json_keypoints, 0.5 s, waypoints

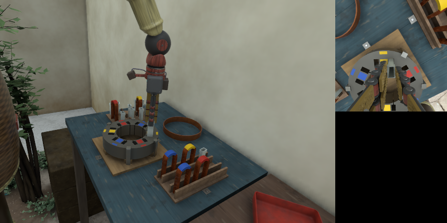R 608 -107 150, 0 2 -100, -50 -87 -1, 15. Base. Camera 245 -685 509, 55 72 -42, 82 -56 10
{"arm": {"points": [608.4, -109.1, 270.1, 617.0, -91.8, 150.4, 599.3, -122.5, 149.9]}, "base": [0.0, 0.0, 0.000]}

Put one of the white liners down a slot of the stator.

{"arm": {"points": [607.6, -108.7, 246.6, 615.0, -93.6, 126.9, 599.9, -119.9, 126.5]}, "base": [0.1, 0.0, 0.000]}
